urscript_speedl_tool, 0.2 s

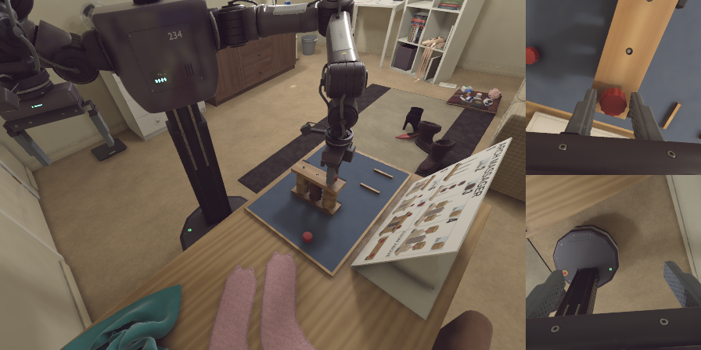R -404 265 397, 0 100 0, -90 0 -43, 110. L 162 506 520, 0 100 0, 50 0 86, 36. Base. Camera 662, -6 68 73, 100 9 0

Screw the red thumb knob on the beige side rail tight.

speedl(in_tool([0.000, 0.000, 0.000, 0.00, 0.00, 0.00]), a=5) # right
rq_move(0) # right
speedl(in_tool([-0.002, 0.002, -0.002, 0.00, 0.00, -0.01]), a=5) # left
rq_move(255) # left
set_base([0.000, 0.000, 0.00])
